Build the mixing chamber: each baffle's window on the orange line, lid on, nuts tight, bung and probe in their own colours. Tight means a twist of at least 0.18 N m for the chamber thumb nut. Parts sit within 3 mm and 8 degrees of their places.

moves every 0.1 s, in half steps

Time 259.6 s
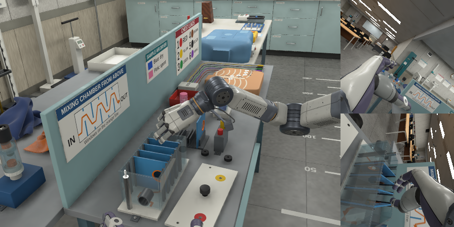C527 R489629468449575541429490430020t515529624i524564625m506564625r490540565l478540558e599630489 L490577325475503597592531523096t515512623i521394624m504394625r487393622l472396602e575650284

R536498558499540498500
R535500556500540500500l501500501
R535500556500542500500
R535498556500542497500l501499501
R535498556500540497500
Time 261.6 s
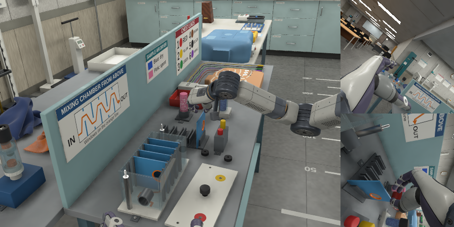C527 R522632519517577561407492535020t515529624i524564625m506564625r490540566l479539560e609632491 L490577325475503597592531523096t515512623i521394624m504394625r487393622l472396602e575650284

hold
R500528500t500505500i500496500m500495500
R500552500
R500554500502500499500t500505500i500496500m500495500
R500538500t500504500i500496500m500495500
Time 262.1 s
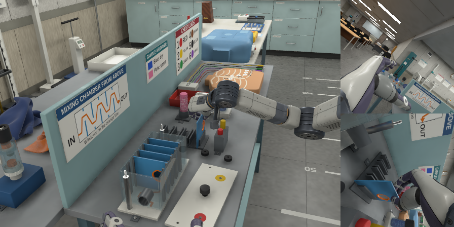C527 R522640519517577562407492535010t515534624i524560625m506559625r490540566l479539560e612634489 L490577325475504597592531523096t515512623i521394624m504394625r487393622l472396602e575650284

R500520500t500504500i500496500m500495500
Rt500504500i500496500m500495500
Rt500504500i500496500m500495500
Rt499500500i500496500m500499500
Ri500495500
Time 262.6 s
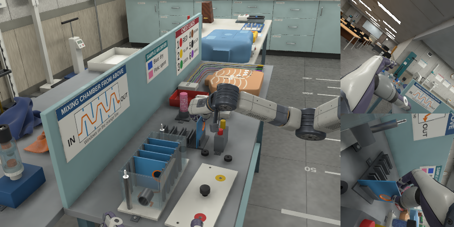C527 R522642519517577562407492535003t515537625i524554625m507554626r490540566l479539560e613635488 L490577325475503597592531523096t515512623i521394624m504394625r487393622l472396602e575650284

Rt500506498i499499499m499496498
Rt502517494i498495497m499491496r500500498l500500498
Rt503526489i497491495m499487493r500500497
Rt504527488i497489495m499486493r500500497l501500497
Rr500500497
Rr500500497l501501497
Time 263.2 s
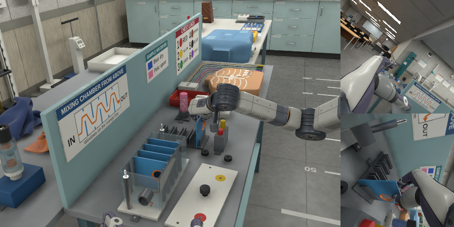C527 R522642519517577562407492535000t515540624i523553624m508553626r490540562l479539557e613635489 L490577325475503597592531523096t515512623i521394624m504394625r487393622l472396602e575650284

Rm497486492r500500497
Rr500500497l500500498
Rr500501497l500500498
hold
Rr500501498l500501498
R500496500
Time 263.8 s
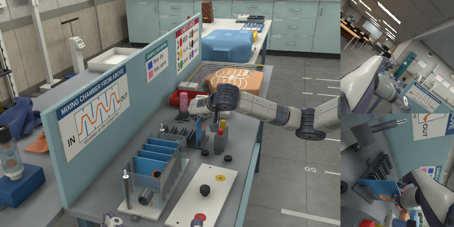C527 R522642519517577562407492535000t516539624i523553624m509553625r490541557l479540552e613635489 L490577325475503597592531523096t515512623i521394624m504394625r487393622l472396602e575650284

R500474500
R500446500500498500500i499490496m496486492r499501499l500501499
R498416497500494500500
R497396492500490500500
R494396485501480502500
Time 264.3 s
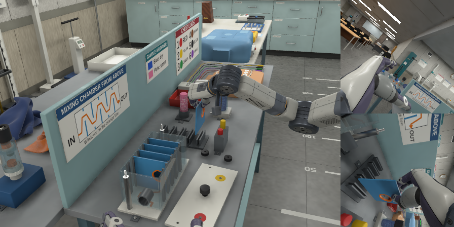C527 R521627518515577563405492531000t516539624i525553625m507553625r490542556l478541551e608630492 L490577325475503597592531523096t515512623i521394624m504394625r487393622l472396602e575650284

R489408476501468502500
R485422466503462500500
R480434457503460500500
R474448445501460502500
R469460438501460502500
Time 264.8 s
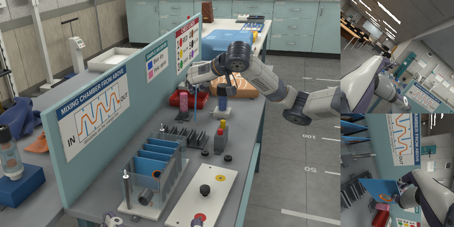C527 R515607507491575565400491497000t516539624i525553625m507553625r490542556l478542551e604623496 L490577325475503597592531523096t515512623i521394624m504394625r487393622l472396602e575650284

R465474434501460502500
R463484430502460503500
R462496429501460502500
R462500429501460502500
R462504429503460500500
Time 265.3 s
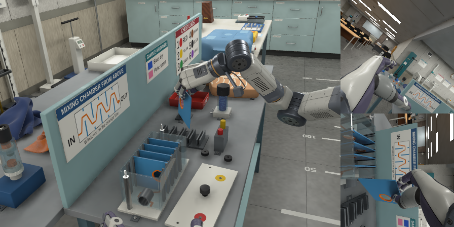C527 R505604490468574560408490463000t516539624i525553625m507553625r490542556l478542551e599623494 L490577325475503597592531523096t515512623i521394624m504394625r487393622l472396602e575650284

R463506430502462503500
R463508430502460503500e476510481
R461508432501460502500
R460506430501460502500
R461506432501460502500
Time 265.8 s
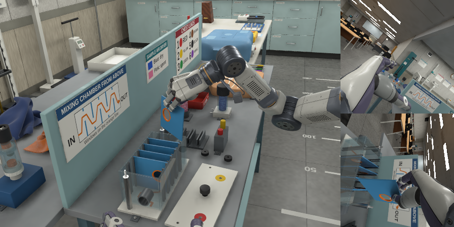C527 R494606471449572547426490434000t516539624i525553625m507553625r490542556l478542551e593625490 L490577325475503597592531523096t515512623i521394624m504394625r487393622l472396602e575650284

R461506432502460503500
R461506432501460502500
R460506430503460500500
R461506432503462500500
R458506427502462503500
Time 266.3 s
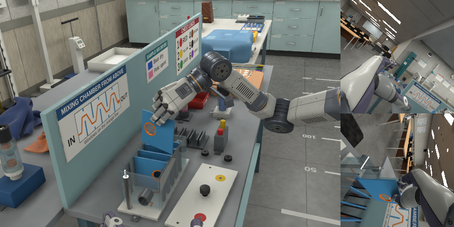C527 R484607453435571529452492412000t516539624i525553625m507553625r490542556l478542551e584624485 L490577325475503597592531523096t515512623i521394624m504394625r487393622l472396602e575650284

R455506424501466502500
R461506432501476502500t502525488i497491496r500501499e454502462
R472504449500488500500
R484502472
hold
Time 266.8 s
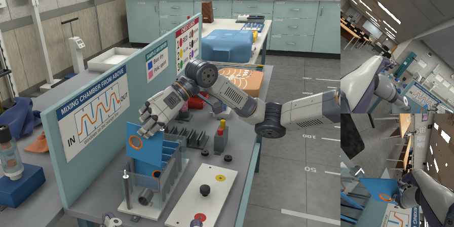C527 R476608440431570519466492406000t516540624i524554625m507553625r490543556l478542551e575624478 L490577324475503597592531523096t515512623i521394624m504394625r487393622l472396602e575650284

hold
hold
R502500499
Rt502524489m498485491r500497501
hold
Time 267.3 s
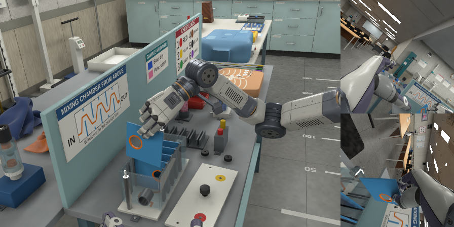C527 R476608440431570519466492406000t516540624i524554625m507553625r490542556l478542551e575624478 L490577325475503597592531523096t515512623i521394624m504394625r487393622l472396602e575650284

Rr500497502
Ri497489496m499486492r500498502
Rr500498502
hold
hold
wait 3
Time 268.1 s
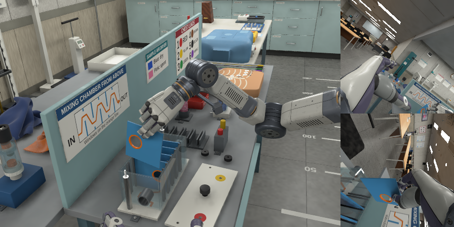C527 R476608440431570519466492406000t516540624i523554625m507552625r490538559l478541551e575624478 L490577325475503597592531523096t515512623i521394624m504394625r487393622l472396602e575650284

R498500501503492498500
R497502502506484495500
R497502502508482494500
R498502501507484492500
R498506501504490495500
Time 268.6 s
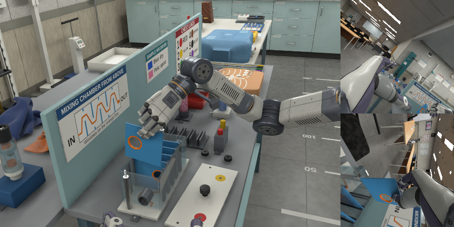C527 R476609440432572515476497403000t516540624i523554625m507552625r490538559l478541551e573621478 L490577325475503597592531523096t515512623i521394624m504394625r487393622l472396602e575650284

R498508501
R500510500
R500510500
R500510500
R500512500
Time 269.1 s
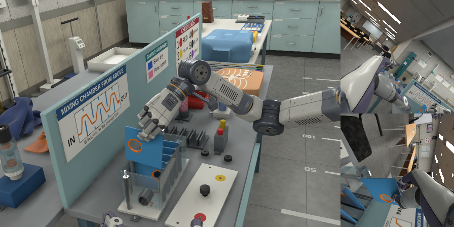C527 R476611440433573514478498402000t516540624i523554625m507552625r490538559l478541551e573622478 L490577325475503597592531523096t515512623i521394624m504394625r487393622l472396602e575650284

R506512498
R509512498
R506516498
R500520500
R497516500
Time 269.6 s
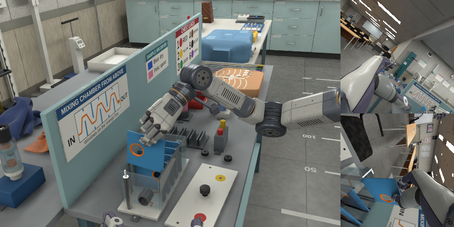C527 R477615440433572514478498403000t516540624i523554625m507552625r490538559l478541551e575624478 L490577325475503597592531523096t515512623i521394624m504394625r487393622l472396602e575650284

R498508501
hold
hold
hold
R492510503497500492500
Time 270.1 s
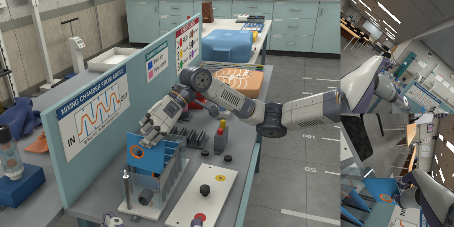C527 R476616440433573514478498403000t516540624i523554625m507552625r490538559l478541551e575624478 L490577325475503597592531523096t515512623i521394624m504394625r487393622l472396602e575650284

R485522506495500484500
R484548505495498484500
R488570501
R496588501498500497500
R498590501
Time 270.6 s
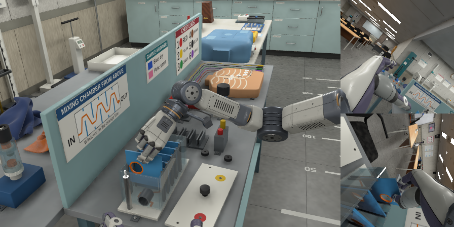C527 R474632441440579511478497402000t516540624i523554625m507552625r490538559l478541551e576627476 L490577325475503597592531523096t515512623i521394624m504394625r487393622l472396602e575650284

R500576500
R500556500
R500528500
R500510500
hold
hold
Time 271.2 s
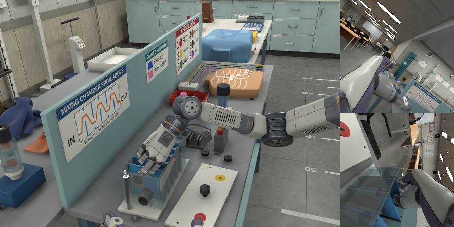C527 R474642441440579511478497403000t516540624i523554625m507552625r490538559l478541551e579632475 L490577325475503597592531523096t515512623i521394624m504394625r487393622l472396602e575650284

Rt501518492i498492497m499489494
R498500501t500506498i499497499m500496498
R498498501t500499500i500501500m500501500
R500492500t500497500i500503500m499503500
R500472500t500496500i500505500m499505500
R506446501t499483500i500517500m500518500r500501503l500500503
R530428500502504499500t499481500i501520500m500522500l500499503
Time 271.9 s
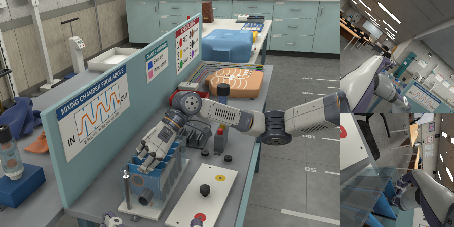C527 R474636441440579511478497403014t516532624i523561626m507560625r490538559l478541552e578630476 L490577325475504597592531523096t515512623i521394624m504394625r487393622l472396602e575650284

R557430500502510499500m500516500r500502505l501498506
R583460498500520500500r500501504e549510528
R600496500500526500500r500501503l500500503e574528529
R609522499502530499500l500500502e590532527
R609532499502530499500r500501501e594528525
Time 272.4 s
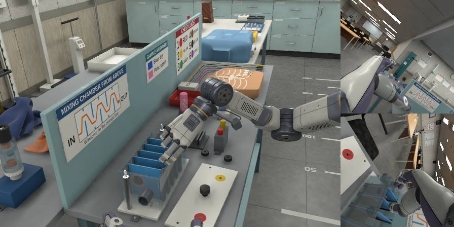C527 R495629441443579522461498408045t515517624i524577625m507576625r490540565l478540558e592632483 L490577325475503597592531523096t515512623i521394624m504394625r487393622l472396602e575650284

R603542498502530499500e594528515
R593556498500530497500l500499501
R573574498500530497500
R550588497502528499500
R528582497502520499500
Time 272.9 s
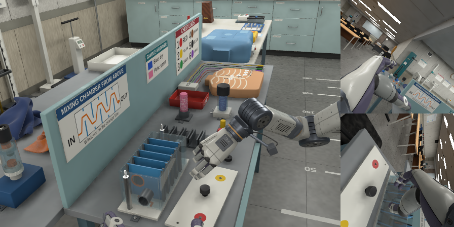C527 R516645441451579537439499421045t515517624i524577625m507576625r490540566l478539560e614641483 L490577325475503597592531523096t515512623i521394624m504394625r487393622l472396602e575650284

R510560500
R503534500500504500500
R500514500
hold
hold
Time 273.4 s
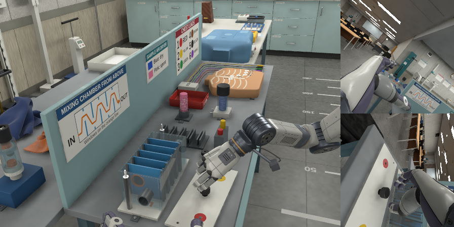C527 R518653441453579539435499424045t515517624i524577625m507576625r490540566l478539560e619644481 L490577325475504597592531523096t515512623i521394624m504394625r487393622l472396602e575650284

R500520500t500505500i500495500m499495500
R502540499502498499500
R502542499i500495500m500495500e519512488
R500528500t500503500i500495500m500495500
R500514500t500503500i500495500m500495500
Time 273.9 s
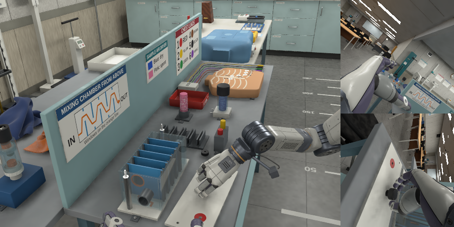C527 R518659441453579539436500423035t515521624i524571625m506571625r490540566l478539560e622645479 L490577325475503597592531523096t515512623i521394624m504394625r487393622l472396602e575650284

Rt500503500i500495500m500495500
Rt500503500i500495500m500495500
Rt500504500i500499500m500495500
Rt500499500m500495500
Rt500504499i499496499m500498499
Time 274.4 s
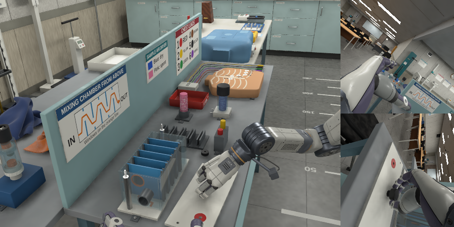C527 R518660441453579539436500423027t515523624i524567626m506563626r490540566l478539560e622645479 L490577325475503597592531523096t515512623i521394624m504394625r487393622l472396602e575650284

Rt501517496i498489498m500493497r500500498l501501498
Rt502524493i498487496m500491495r500500497
Rr500500497l501501497
Rr500498496
Rt502521494r500498496
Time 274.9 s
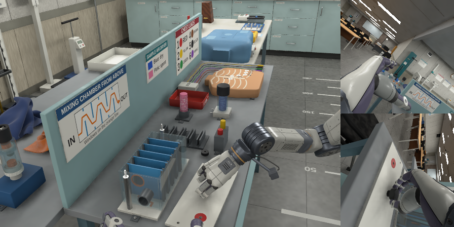C527 R518661441453579539436500423023t515526624i524565625m507562625r490540562l479540556e623645479 L490577325475503597592531523096t515512623i521394624m504394625r487393622l472396602e575650284

hold
Rr500499498
hold
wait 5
R500474500
R500446500
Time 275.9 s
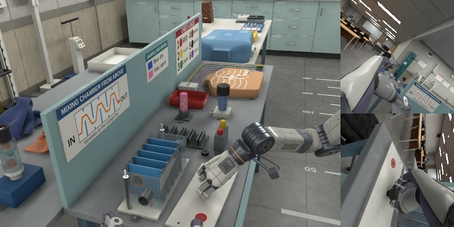C527 R518659441453579539436500423023t515526624i524565625m507562625r490538559l479540556e622645479 L490577325475503597592531523096t515512623i521394624m504394625r487393622l472396602e575650284

R498412501
R502396499
R498386501
R492386503e422470513
R476392511500498500500e416464511
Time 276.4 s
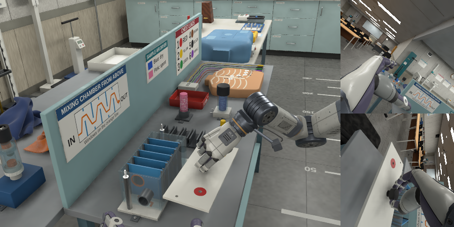C527 R518637441453579539436500423023t515526624i524565625m507562625r490538559l479540556e608639484 L490577325475503597592531523096t515512623i521394624m504394625r487393622l472396602e575650284

R459402518499494498500e416460508
R436424531500494500500
R417448539500494500500
R405474543500494500500
R402490546500494500500
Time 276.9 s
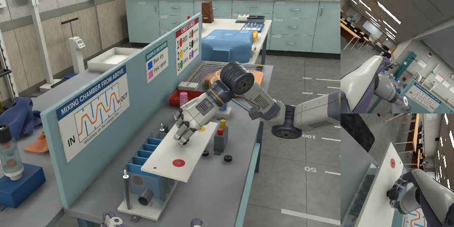C527 R503618448452579537439500421023t515526624i524565625m507562625r490538559l479540556e589629485 L490577325475503597592531523096t515512623i521394624m504394625r487393622l472396602e575650284

R400500547
R408504544501496502500
R433516530
R463526518
R488522507
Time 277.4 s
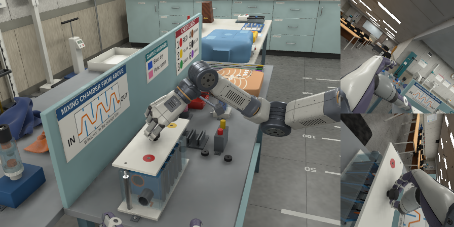C527 R481620458451580535442500419023t515526624i524565625m507562624r490538559l479540556e581626482 L490577325475504597592531523096t515512623i521394624m504394625r487393622l472396602e575650284

hold
hold
R500498497
R500498500500498500500
hold
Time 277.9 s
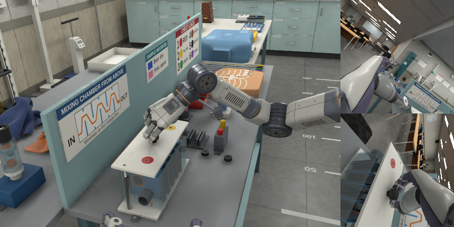C527 R480622458450579535442500418023t515526624i524565625m507562624r490538559l479540556e581626482 L490577325475503597592531523096t515512623i521394624m504394625r487393622l472396602e575650284

hold
R502498499
R500500497499502498500
R499502496495502494500
R499504496495502494500e490502490
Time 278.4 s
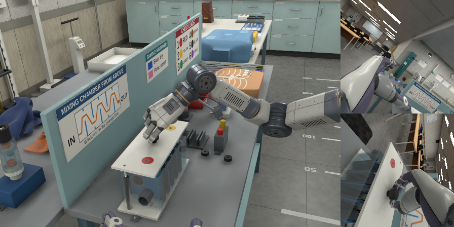C527 R480622458452581535442500419023t515526624i524565625m507562624r490538559l479540556e581626481 L490577325475504597592531523096t515512623i521394624m504394625r487393622l472396602e575650284

R500508497
R500510500
R501510502
R501510502
R502510499
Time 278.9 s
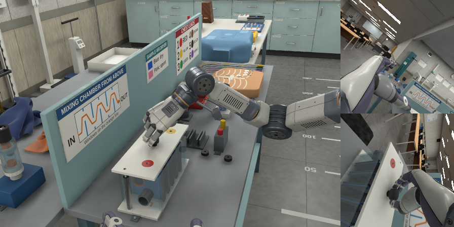C527 R480625458453582534442500419023t515526624i524565625m507562624r490538559l479540556e581627480 L490577325475504597592531523096t515512623i521394624m504394625r487393622l472396602e575650284

R502510499
R502512499
R502510499
R500510500
R500510500
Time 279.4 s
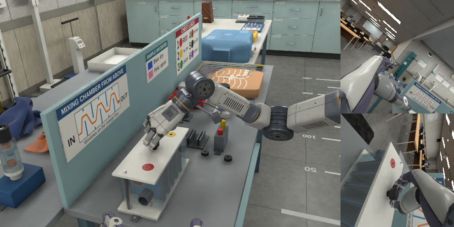C527 R480628458453582534442500419023t515526624i524565625m507562624r490538559l479540556e582629480 L490577325475504597592531523096t515512623i521394624m504394625r487393622l472396602e575650284

R500510500
R502504499
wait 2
Rt502520494
Rt501510498i499495499m500496499
Rt500499500i500501500m500501500
R500498500t500498500i500502500m500502500
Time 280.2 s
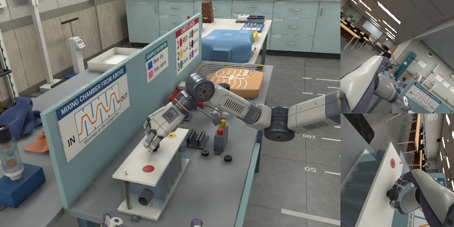C527 R480629458453582534442500419026t515524624i524567626m507563625r490538559l479540556e583629480 L490577325475503597592531523096t515512623i521394624m504394625r487393622l472396602e575650284

R500494500t500496500i500504500m500504500
R500472500t500492500i500509500m500512500r500500502l500500501
R505450504499502498500t500493500l500500502
R523440520495510496500t500498500i500504500r500501504
R546448541491520494500i500501500m499502500l500500502
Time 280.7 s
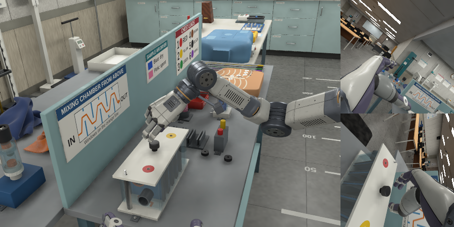C527 R483620461456583534438499422043t515517624i524575626m507576625r490538562l479540558e581626482 L490577324475503597592531523096t515512623i521394624m504394625r487393622l472396602e575650284

R564468559487528492500
R574488569484534492500r500501501
R577500572484534492500r500501501l500499501e564510532
R578502571484534492500r500501501
R578502571484534492500r500500502
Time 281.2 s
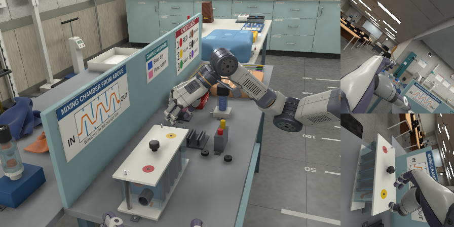C527 R503618478471590533418494443042t515518624i524575626m506576625r490540565l478539560e594626490 L490577325475504597592531523096t515512623i521394624m504394625r487393622l472396602e575650284

R577504572484536492500r500500502
R577516572483536490500
R570532567483534490500e566518505
R560558557484534492500e563532490
R545578544484536492500e556542478
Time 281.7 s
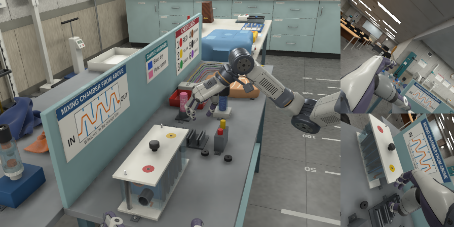C527 R519624493485595526406494468042t515518624i524575626m506576625r490540566l478539560e612630493 L490577325475503597592531523096t515512623i521394624m504394625r487393622l472396602e575650284

R526596528486536491500e542546469
R512602516486534491500
R503608508486532491500
R500602503487528492500
R498584501492518496500
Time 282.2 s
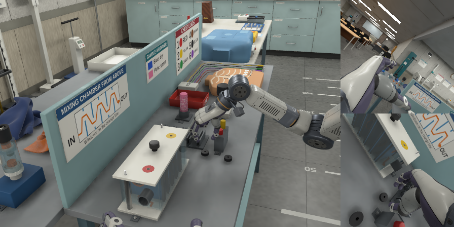C527 R524652497499599514400499498042t515518624i524575626m506576625r490540566l478539560e620641484 L490577325475504597592531523096t515512623i521394624m504394625r487393622l472396602e575650284

R499562498496510498500
R500534500
hold
hold
hold
R500516500t500505500i500494500m500496500
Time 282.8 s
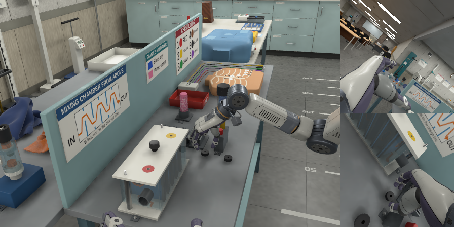C527 R524658497500599514400499501042t515518624i524575626m506576625r490540566l478539560e621643481 L490577325475503597592531523096t515512623i521394624m504394625r487393622l472396602e575650284

R500532503
R500536503502498499500i500494500m500496500
R500524503t500504500i500494500m500496500
R498512501t500504500i500494500m500496500
R500504500t500504500i500494500m500496500
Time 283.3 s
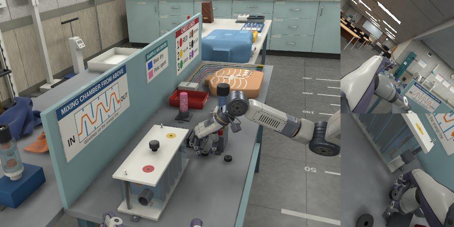C527 R523664497500599514400500500027t515525624i524565626m506569625r490540566l478539560e623645480 L490577325475503597592531523096t515512623i521394624m504394625r487393622l472396602e575650284

Rt500504500i500494500m500496500
Rt500499500i500499499m500496500
Ri500500499m500496500
Rm500496500
Rm500496500
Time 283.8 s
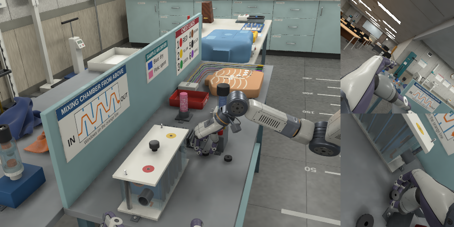C527 R523664497500599514400500500025t514524624i524564625m506563625r490540566l478539560e623645480 L490577325475503597592531523096t515512623i521394624m504394625r487393622l472396602e575650284

Rt501502500m501500500
Rt501509498i499497499m500498499r500501499l501500499
Rt501511498i499496499r500500497l501500497
Rm500496498
Rt501510498i499495499m500495498r500500497l501500497
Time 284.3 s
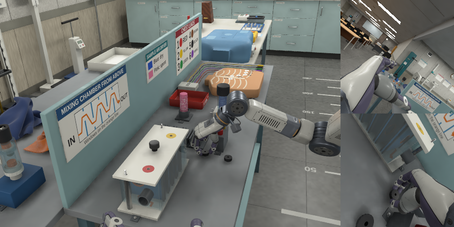C527 R523664497500599514400500500022t515527624i524563625m506563625r491540564l479539558e623645480 L490577325475503597592531523096t515512623i521394624m504394625r487393622l472396602e575650284

Rt501512497i499494498m500494497r500500497l501500497
hold
Rt501513497i499493498m500493498r499500497l500500498
Rt501514497r499500497l500500498
R500496500l500501498
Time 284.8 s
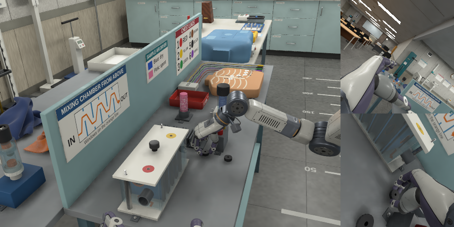C527 R523664497500599514400500500021t515527624i524563625m507562625r490540560l479539554e623645480 L490577325475503597592531523096t515512623i521394624m504394625r487393622l472396602e575650284

R500474500t501515496i499493498m499493497r500501498
R500444500m499492497l500501499
R498414497t501515496i499492498l500501499
R494396492r500501499e460472527
R488386487t501516496l500501499
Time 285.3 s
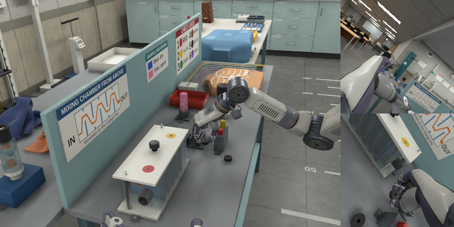C527 R523652497500599514400500500020t515527624i524563625m506562625r490540558l479541552e618640484 L490577325475503597592531523096t515512623i521394624m504394625r487393622l472396602e575650284

R480386480m500492496r500501499l500501499
R472392469
R462402459t502517495r499501499
R451418444t502518495r499502499
R441432434m500492497
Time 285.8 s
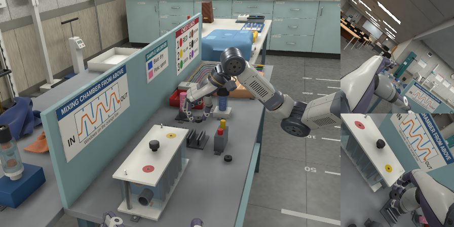C527 R515623488500599515400500500020t514527624i524562625m506562625r490542556l478542551e599629490 L490577325475503597592531523096t515512623i521394624m504394625r487393622l472396602e575650284

R431450424i498492498
R425466419
R424484415
R424496415
R424506415
